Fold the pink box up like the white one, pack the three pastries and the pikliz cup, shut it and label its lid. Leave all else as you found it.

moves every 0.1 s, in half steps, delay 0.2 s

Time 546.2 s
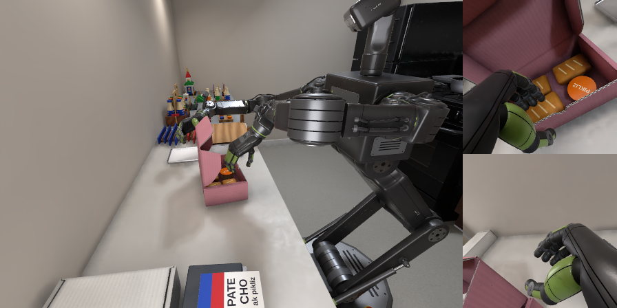C526 R452582463516541410402494480036t515521624i521572625m504573625r488573622l472575609e541571531 L503594423497599513598500520045t515483624i521424626m504424625r487423621l472421609e538531347

R494542451516486500500 L490400524490502498500
R508556434521480499500 L488400524490500498500e508446541
R517562424521478499500 L486400523492500500500e510446544
R522560419516480500500 L486402521492500500500e512452544
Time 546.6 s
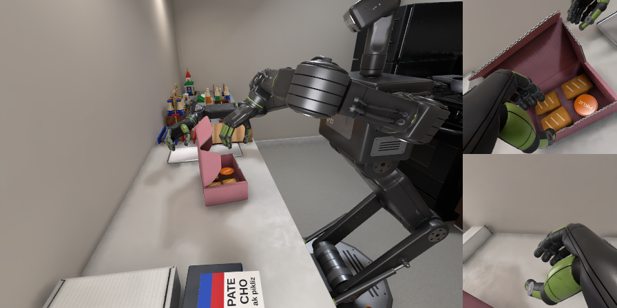C526 R444589457522547414404495473036t515521624i521572625m504573625r488573622l472575609e531569515 L501573427499600507598499520045t515483624i521424626m504424625r487423621l472421609e539519353

R531554417510484500500 L489418518492500498500e511462540
R541544419502486499500 L494438515494500499500
R547530435499484498500 L498462510
R544518455496484499500
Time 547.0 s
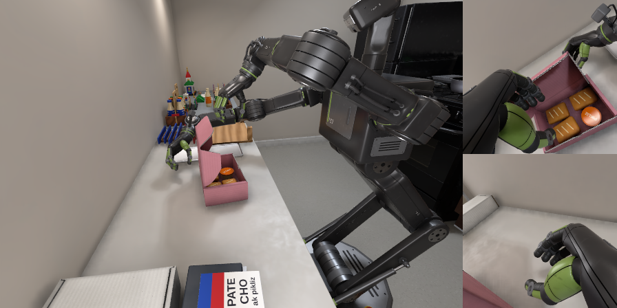C526 R448603440535556425409500458036t515521624i521572625m504573625r488573622l472575609e527570501 L498553432501600501598499521045t515483624i521424626m504424625r487423621l472421609e542509362

R529508476496490499500
hold
hold
hold
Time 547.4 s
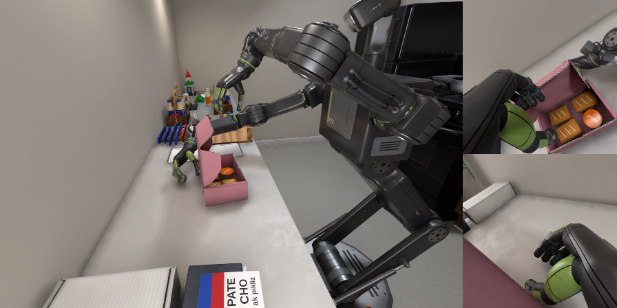C526 R457608430543554428414500449036t515521624i521572625m504573625r488573622l472575609e528575498 L497548433501600500598499520045t515483624i521424626m504424625r487423621l472421609e542507365

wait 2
R504498501
hold
Rt500499501
hold
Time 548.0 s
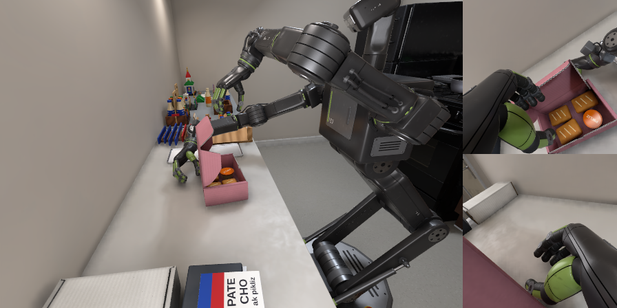C526 R457608430543554428414500449036t515522624i521572625m504573625r488573622l472575609e528575498 L497548433501600500598499521045t515483624i521424626m504424625r487423621l472421609e542507364

hold
L465498491501500494500
R504496499 L427500486503500488500
L407504483504500484500
R504498501 L405506485504500483500
R504498501 L420516489505500479500
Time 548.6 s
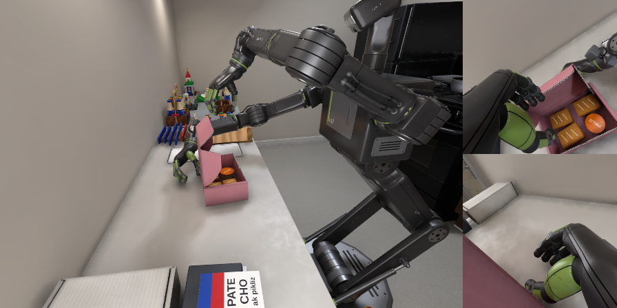C526 R457608430543554428414500449036t515521625i521572625m504573625r488573622l472575609e528575498 L490548432505600501598495521045t515483624i521424626m504424625r487423621l472421609e541509366

L440528493504500476500
Rt500500499 L455536497504500476500
L463538499505500479500
L478536499505500481500
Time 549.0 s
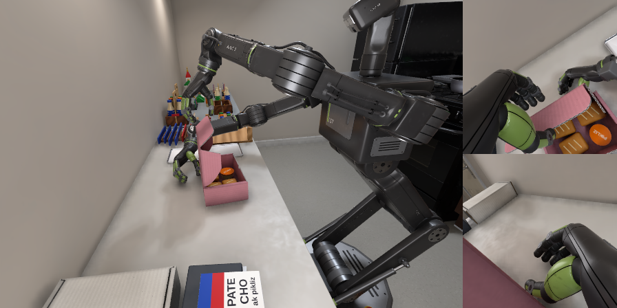C526 R457608430543554428414500449036t515521625i521572625m504573625r488573622l472575609e528575499 L472552429522597504595477520045t515483624i521424626m504424625r487423621l472421609e536517376

L496532499503500488500
L516530502501500494500
R505496497 L538532503e491510452
L554536505t500499501e493504438
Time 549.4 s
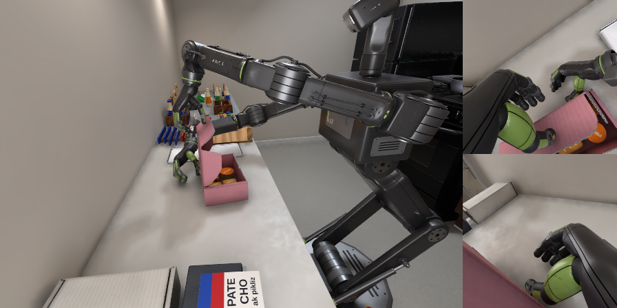C526 R457608430543554428414500449036t515522624i521572625m504573625r488573622l472575609e528575499 L467561429536593507591463519045t515483624i521424626m504424625r487423621l472421609e535523388

L560536507
Rt501499501 L560536507500500502500
L558538508499500504500t499498500
L548534506498500510500
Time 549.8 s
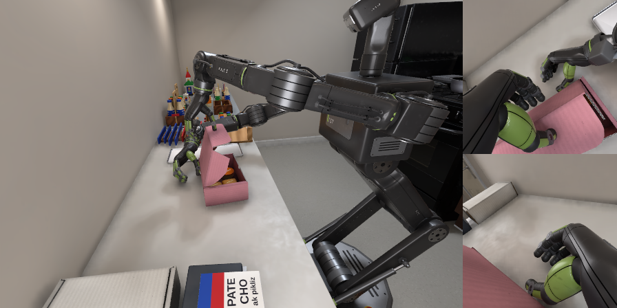C526 R457608430543554428414500449036t515522624i521572625m504573625r488573622l472575609e528575499 L477568431537593507591462519045t516484625i521424626m504424625r487423621l472421609e534525376

L536524505498500518500
L526516502497500522500
L520514501496500524500
L515510499497500520500t499497499
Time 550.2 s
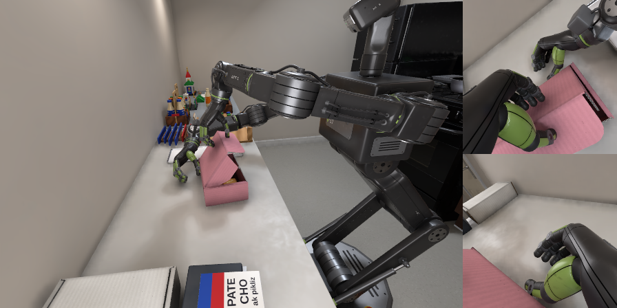C526 R457608430543554428414500449036t515521625i521572625m504573625r488573622l472575609e528575499 L487575433530595506593470520045t515484625i521424626m504424625r487423621l472421609e534526368

L509504498498500510500
Lt498496499
L499498498
L499498498500500502500
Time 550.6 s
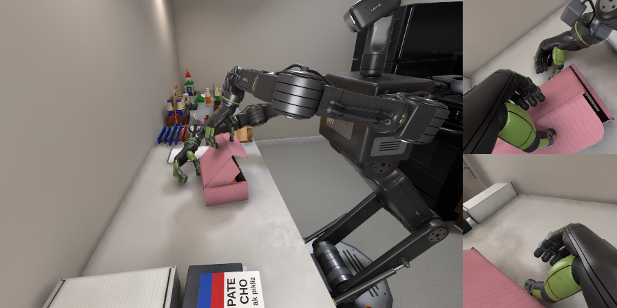C526 R457608430543554428414500449036t515521625i521572625m504573625r488573622l472575609e528575499 L490578434517598504596482520045t516483624i521424626m504424625r487423621l472421609e534525365

Rt500499499
hold
R505498497500498500500
R510498494500496500500
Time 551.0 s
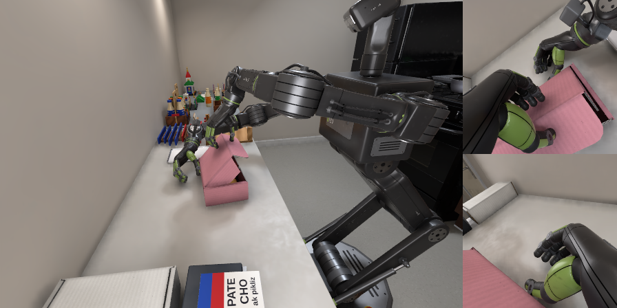C526 R457608430543554428414500449035t515522624i521572625m504573625r488573622l472575609e528575499 L490578434517598504596483520045t515483624i521424626m504424625r487423621l472421609e534525366

R510498492 L503500497499500506500t499496500
L511506497496500516500
Rt501497501 L519512498494502523500e503490497
Rt501496501 L523514499496502526500e504486501
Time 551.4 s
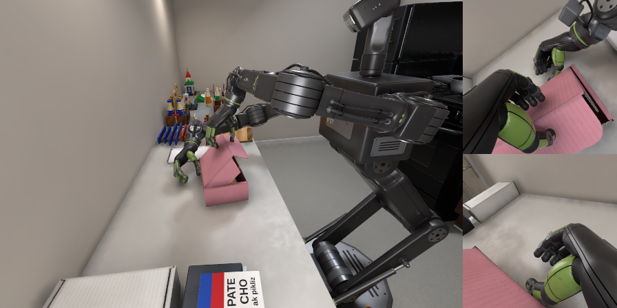C526 R458608430545554428415500447034t515523624i521572625m504573625r488573622l472575609e528575498 L490578434514599503597485520045t514484624i521424626m504424625r487423621l472421609e534525365

L516512500496500526500e501494502
L507512498496500524500e499502506
L499514498495500521500e498502508
L495514497496500517500t500496500
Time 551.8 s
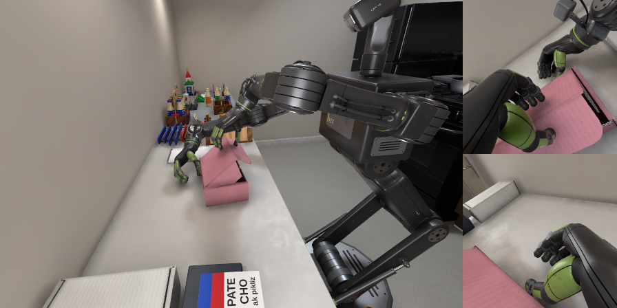C526 R458608430545554428415500447035t515522624i521572625m504573625r488573622l472575609e528575498 L493581434496600499598504520044t514483624i521424626m504424625r487423621l472421609e535523365

Rt501496500 L491514496497500514500t500494500
L487514495
L483514494t500492500
Rt501495501 L477514492500500498500t500490500
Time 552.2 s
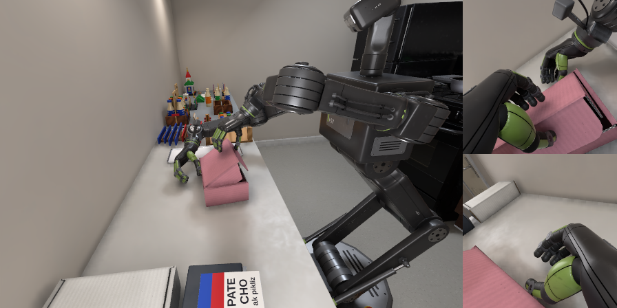C526 R458608430544554428415500447035t515523624i521572625m504573625r488573622l472575609e528575498 L493584434486599497597514519048t514486625i521424626m504424625r487423621l472421609e535523366

L479510493501500496500t501488499
Rt502493501 Lt502486499
L491500496500498502500t503485499
L493500496t503484498
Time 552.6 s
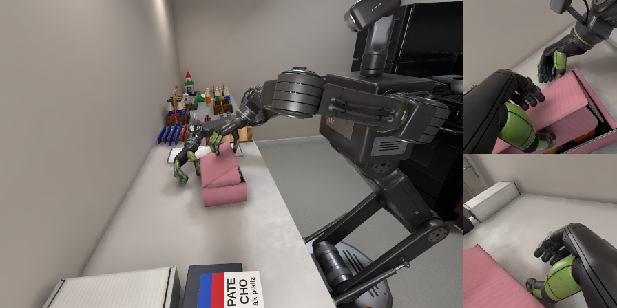C526 R458608430545554428415500447034t514523624i521572625m504573625r488573622l472575609e528575498 L490587434489599498598511519050t513489625i521424626m504424625r487423621l472421609e534525365

Rt502492500 Lt504484498
Lt504484498
Lt503487498
Rt503492501
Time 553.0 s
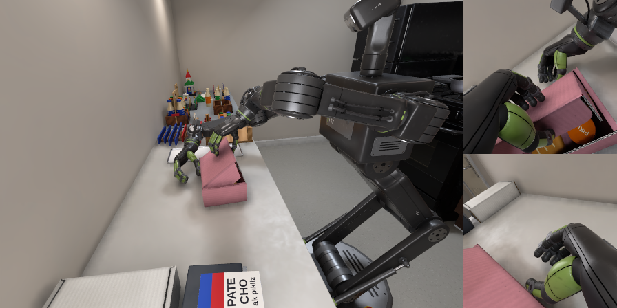C526 R458608430545554428415500447035t514523624i521572625m504573625r488573622l472575609e528575498 L490587433489599498597511519043t514482624i521424626m504423625r487423621l472421609e534526365

Lt503491499m501500501
Lt503493499i501500500
hold
Lt503495500m500501500
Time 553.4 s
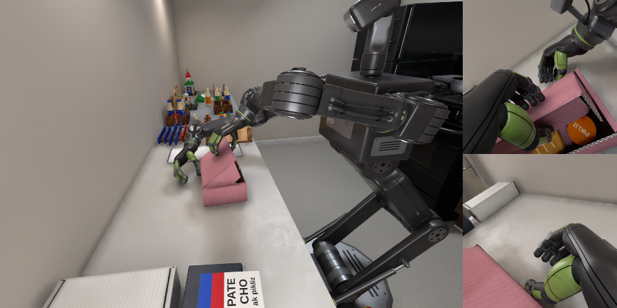C526 R458608429545554428415500447036t514521624i521572625m504573625r488573622l472575609e528575498 L489587433488599498597512519040t515478624i521424626m504423625r487423621l472421609e534526365

R506498493499500498500 L499504496499502506500t503496500m500502500
R504498484 L504512491497506512500
R504498483498502500500 L511518490498504518500t502496500
L513520491497502520500t500496500i499500500
Rt502496500 L514524495497500520500t499496500m499502500
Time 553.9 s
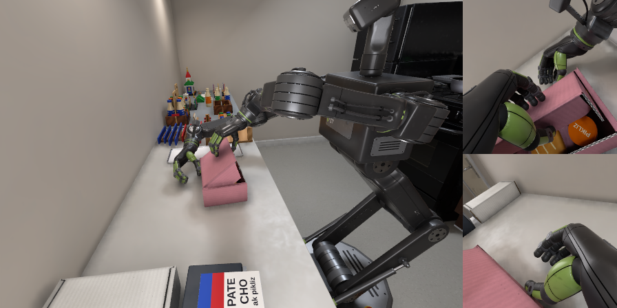C526 R458608429545553428415501447038t515519625i521572625m504573625r488573622l472575609e528574496 L490588433484599497597516517042t517480624i522424626m505423626r487423621l472421609e534526365

Rt502497500 L517528498497500522500t499496499i499500499
L520528501497500514500t498496499e495512521
Rt501498500 L522522501498498501500
Rt500499500 L516514500500498492500t498495499i500501500m500505499
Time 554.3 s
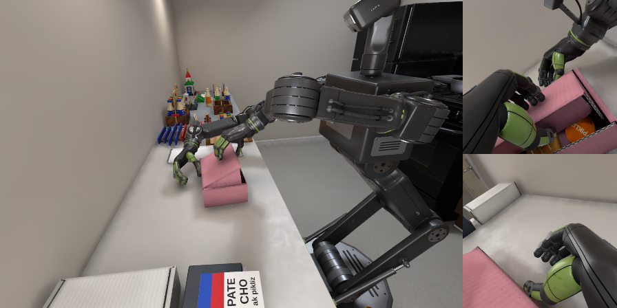C526 R458608427545552427415500448039t516518625i521572625m504573625r488573622l472575609e528575496 L493593432469595495594531515045t517482625i521423625m504422626r487423621l472421609e533528366

Rt499501500 L509506498503500488500i500501500m500504498r500503500l500503500
Rt499502500 L500502498502500482500t500492499i500503500
Rt498503500 L499500498503498472500t500491499i500504500l500503500
Rt499503500 L497498497505498464500t500490499i500505500m500505500
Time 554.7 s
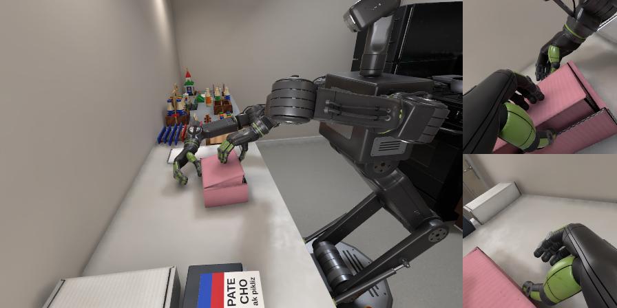C526 R458608427545552427415500448040t517518625i521572625m504573625r488573622l472575609e528575496 L496596433471596495594529515050t516484624i521421625m504417626r487424621l472422609e533529367

Rt499502500 L497498497505500462500t500489499i500506500m500505500e502502482
L497502497506500467500t500488499i500507500
L496500499505500472500t501487498m500505499
L496500499503500478500t500493499m500503500r500502500l500502500
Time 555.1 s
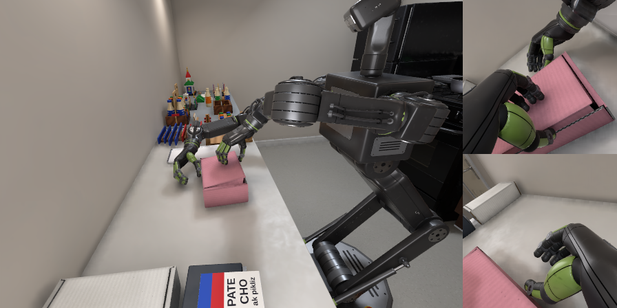C526 R458608427545552427415500448037t515521625i521572625m504573625r488573622l472575609e528575496 L497596433493600498598507516048t515482625i521421625m504419625r487426621l473425609e533530364

L498502500502500482500t500499500m500503500r500497500l500496500
L500506500502500482500t499511501i500497500m500500501l500496500
L500506500503500480500
L500506500504500484500i501496500
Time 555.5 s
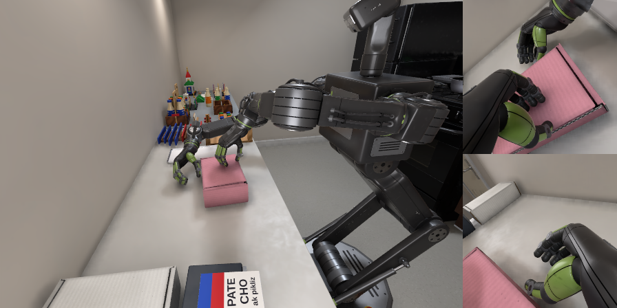C526 R458608427545552427415500448036t515521625i521572625m504573625r488573622l472575609e528575496 L496596433510599501598490516032t516473623i521426625m504425625r487427621l473425609e533531362

L502504500502500492500
hold
L502502500i501497501
Rt500502500r500498500l500499500 Lt500498500i501498501m500501500r500501500l500502500
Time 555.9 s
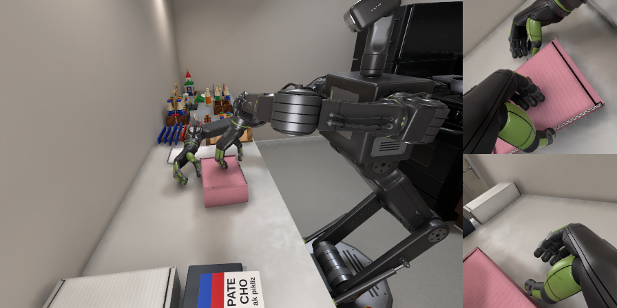C526 R458608427545552427415500448036t515521625i521572625m504573625r488573622l472575609e528575497 L497597433520598504596479516044t515483624i521424625m504424625r487423621l473421609e533533362

R498480508t500505500i500496500m500496500r500496500l500496500 L502484499t500495500i500504501m500505500r500505500l500505500
R490456522502500500500t500504500 L502456499500500502500i500504500l500505500e506470499
R486438542507498504500t500501500i500499500m500499500 L499446494498500508500t500499500i500501500m500501500r500504500e507466496
R489432555514496510500t500507499i500497500m500499500 L501458486497500512500t501491499i500505499m500502499e507476487
R493434562519494513500t500501499i499500500m500501500 L498474477497500520500t500501500i500501500m500501500e509482480
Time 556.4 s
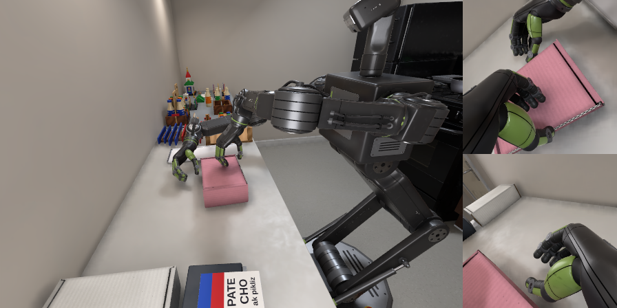C526 R456604429545553428415501448029t515525625i521569625m504570625r488569622l472572609e527573498 L497593433520598503597480516037t515479624i521427626m504428625r487427621l473426609e534530362

R496442567525494516500t500506499i500497500m500498500e496446540 L496480468495500528500t501493499i500505499m500503499
R497452561523494516500t500497500i500500501 L495482462494500532500t500501500i500500501m500499500
R498460549519494513500i501500500 L496480460496500534500t500501500i500500501m500500501
R501476529513496507500i500501500 L494482459495500536500i500499500m500500501
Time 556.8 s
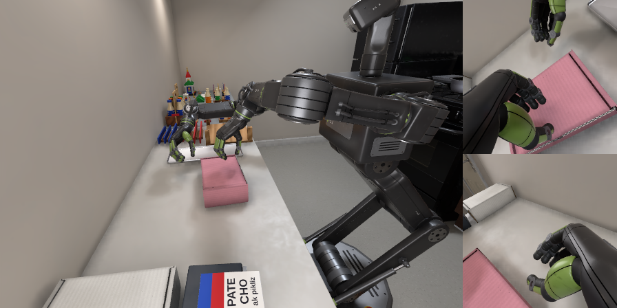C526 R454591443542566437417500445025t515529624i521568625m504570625r488569622l473571609e526562506 L495587428506600500598494517031t515475624i521430625m504430625r487429621l473427609e536525358

R501488511505498503500 L494482459495500536500
L497484464494500532500
L497486470496500526500
L498490481498500518500
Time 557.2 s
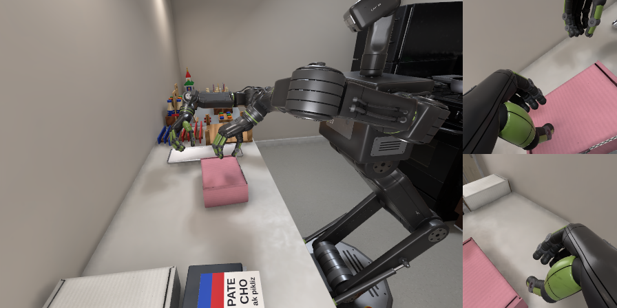C526 R453586451539574445418500442027t515526624i521568626m504568625r488569622l473571609e526557509 L493583419479598496596521516031t515476624i521430625m504430626r487429621l473427609e539523351

L500496492
hold
hold
hold
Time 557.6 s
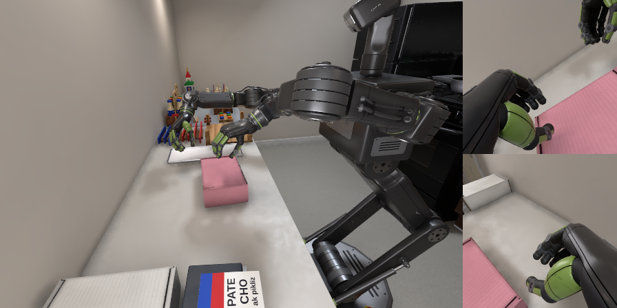C526 R453586451539574445418500442027t515526624i521568626m504568625r488569622l473571609e526557509 L491581415466594494593534516032t515476624i521430625m504430626r487429621l473427609e540522349

B495500499
B484498498
B474497497
L514492501 B473497497
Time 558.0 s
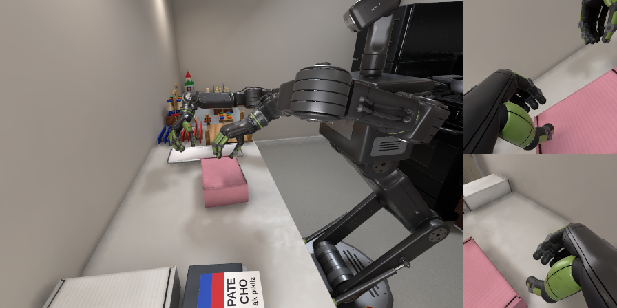C526 R454586451539574445418501442027t515526624i521568626m504568625r488569622l473571609e527557509 L492582415467594494593533516032t515476624i521430625m504430626r487429621l473427609e540522349

B482499498
hold
R487508493
hold
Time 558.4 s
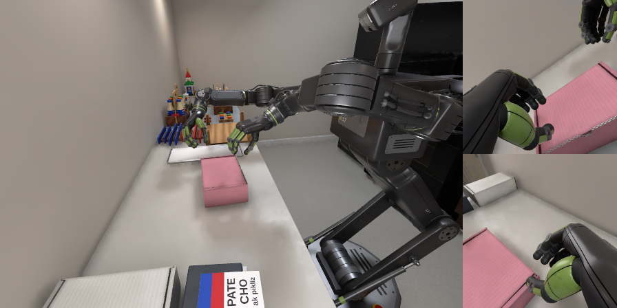C526 R466584455537574445418499443027t515526624i521568626m504568625r488569622l473571609e538557512 L505580419466594494593535515032t515476624i521430625m504430626r487429621l473427609e549522351

hold
hold
hold
hold
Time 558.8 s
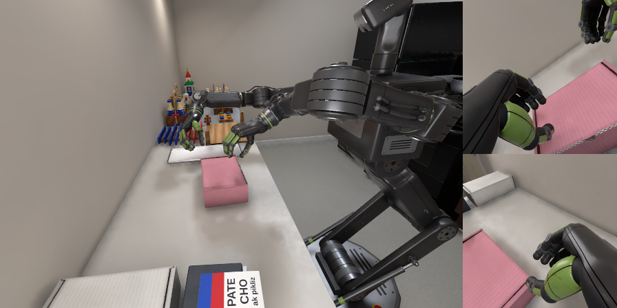C526 R462586453539574445418501443027t515526624i521568626m504568625r488569622l473571609e537557511 L501582417467594495593533515032t515476624i521430625m504430626r487429621l473427609e549523351

hold
hold
R510496494508496508500 L509498465499500504500
R521490489518490519500 L519494431498498508500
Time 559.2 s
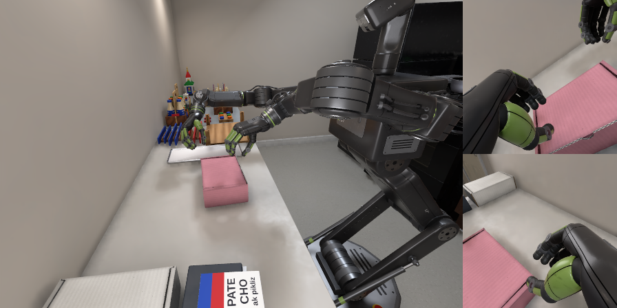C526 R464586454538574445418500443027t515526624i521568626m504568625r488569622l473571609e537557511 L502581418467594494593534515032t515476624i521430625m504430626r487429621l473427609e549522351

R527486484523488524500 L525492409500498510500e541500419
R527486482525488525500 L524492401500498510500e553500412
R527488484525488525500 L523494399498498510500e559510410
R524490485525488525500 L523496401498498510500e568518410
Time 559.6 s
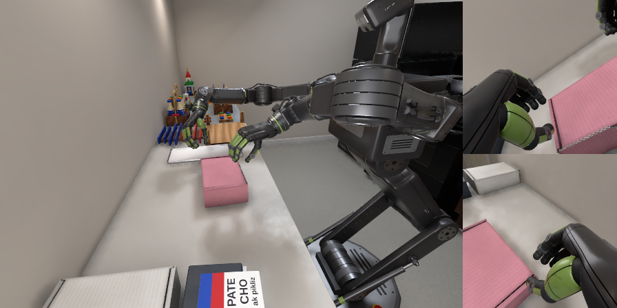C526 R467585452531585458422497437027t515526624i521568626m504568625r488569622l473571609e538556516 L505580403461592493591539515032t515476624i521430625m504430626r487429621l473427609e555522340

R524490485525488525500 L523496401498498510500e579520412
R526492486525486525500 L524494401498498510500e591524415
R526488486524486527500 L524492401500498510500e602534420
R526488486523486524500 L524494403499498512500e611542426
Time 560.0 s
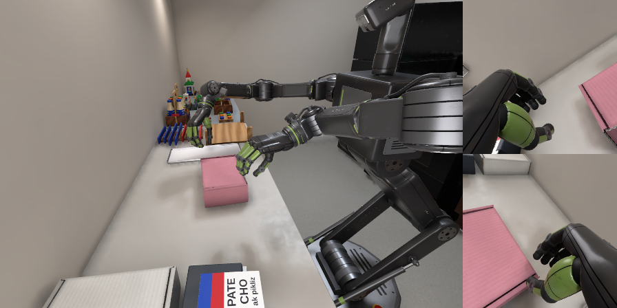C526 R471584449516596478429496430027t515526624i521568626m504568625r488569622l473571609e540552520 L510580381454589491587546516032t515476624i521430625m504430626r487429621l473427609e570525320

R524492487519488521500 L524496403497498512500e621558435
R516494492517492516500 L522494402498498510500e630566448
R509496496510496509500 L522492402500498510500
L522492402499498512500
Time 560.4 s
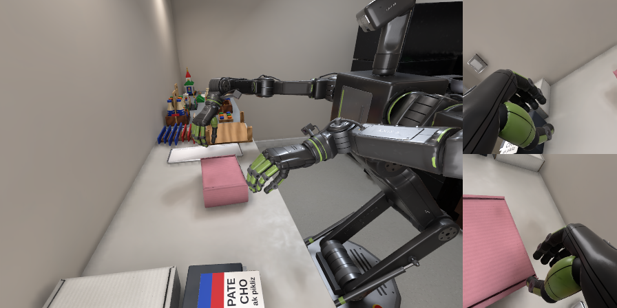C526 R476582447500600495436496423027t515526624i521568626m504568625r488569622l473571609e541547522 L515579359447584489583554516032t515476624i521430625m504430626r487429621l473427609e595535304

L522494402497498512500
L522494402498498510500
L523494401500498510500
L522494404499498512500
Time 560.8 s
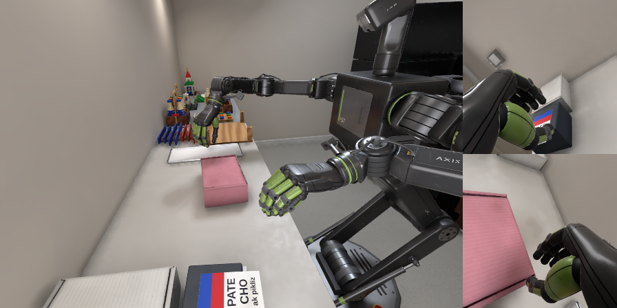C526 R476582447498600498437497422027t515526624i521568626m504568625r488569622l473571609e541546522 L519577337441580487578560516032t515476624i521430625m504430626r487429621l473427609e624549299

L518494420498498510500
L515494440498498508500
L508494469
L504496491
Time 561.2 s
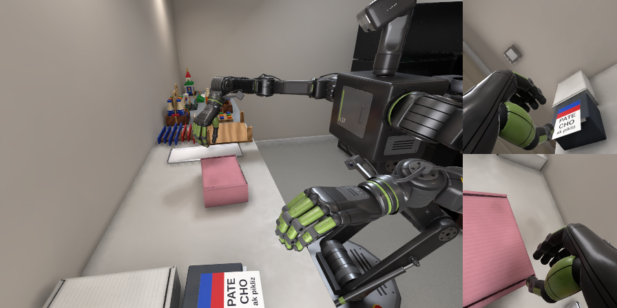C526 R476582447498600498437497422027t515526624i521568626m504568625r488569622l473571609e541547522 L524577317436575485574566516032t515476624i521430625m504430626r487429621l473427609e644557304

hold
R503498503
R503498503
hold
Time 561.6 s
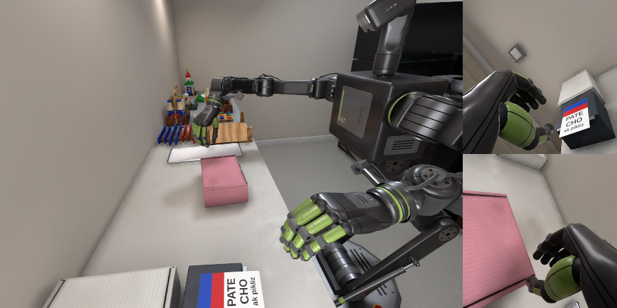C526 R476582447498600498437497422027t515526624i521568626m504568625r488569622l473571609e541547522 L524576314435575485573567516032t515476624i521430625m504430626r487429621l473427609e647558305

hold
R501498504 L501498504
R501498504 L501496506
L501496506
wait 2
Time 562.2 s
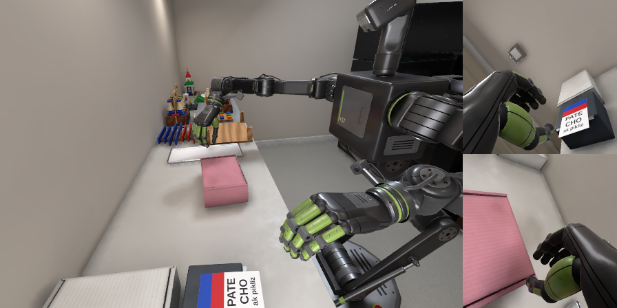C526 R476582447498600498437497422027t515526624i521568626m504568625r488569622l473571609e541547522 L524576315435575485573567517032t515476624i521430625m504430626r487429621l473427609e647558305

L499528496497500514500e508540510
L496554491496502526500e515580524
L497550495497504522500e512582528
L498532500497504514500e507558522
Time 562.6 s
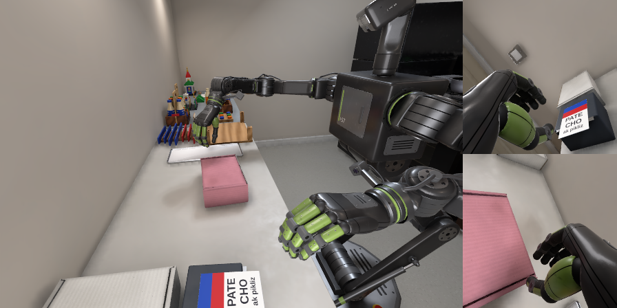C526 R476582447498600498437497422027t515526624i521568626m504568625r488569622l473571609e541547522 L524579314432572484570569516032t515476624i521430625m504430626r487429621l473427609e647561305

L498522500498502510500e502536515
L500520498498500508500e501516506
L502526490499496506500e492466484
R501498502 L501524496498500508500e476418463
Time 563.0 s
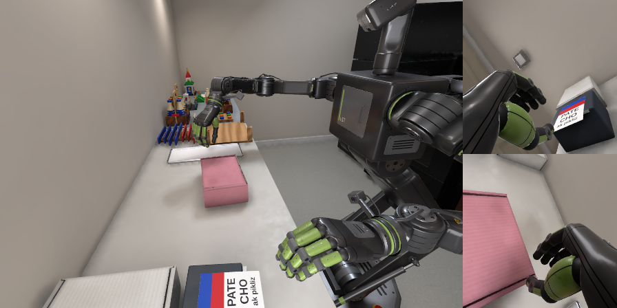C526 R476582447498600498437497422027t515526624i521568626m504568625r488569622l473571609e541546522 L522587313424562484561578513032t515476624i521430625m504430626r487429621l473427609e649574310

L497518503499504512500e462418464
L495518505499504512500e455440472
L492530500497502514500e425436471
L484540498498502518500
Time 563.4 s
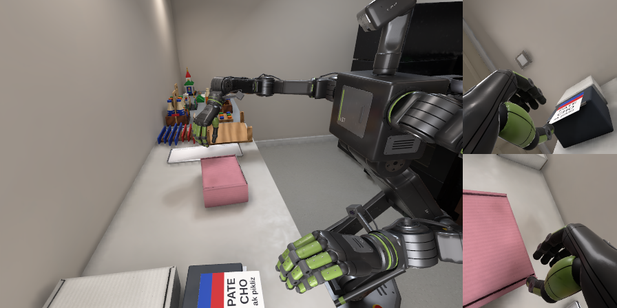C526 R476582447498600498437497422027t515526624i521568626m504568625r488569622l473571609e541546522 L522593312420557483556582511032t515476624i521430625m504430626r487429621l473427609e644563305

L467532502499504514500
L450516504498502508500
L446504503e423490502
L452498503500498500500
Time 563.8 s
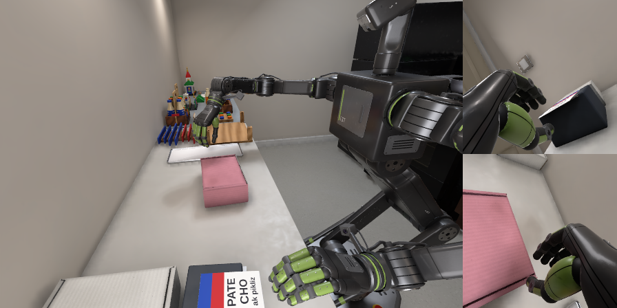C526 R476582447498600498437497422027t515526624i521568626m504568625r488569622l473571609e541546522 L517600312414548485547588508032t515476624i521430625m504430626r487429621l473427609e624550299

L473496502
hold
L501498502
hold
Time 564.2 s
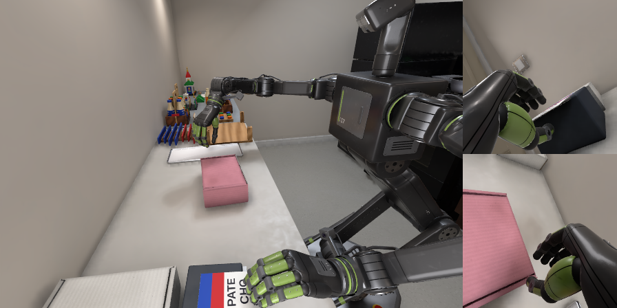C526 R476582447498600498437497422027t515526624i521568626m504568625r488569622l473571609e541547523 L507601312413547484546588508032t515476624i521430625m504430626r487429621l473427609e611549300

Lt500497500i500504500m500506499r500505500l500505500
hold
Lt500497501i500504500m500505500r500505500l500505500
Lt500497500i500504500m500504500r500505500l500505500
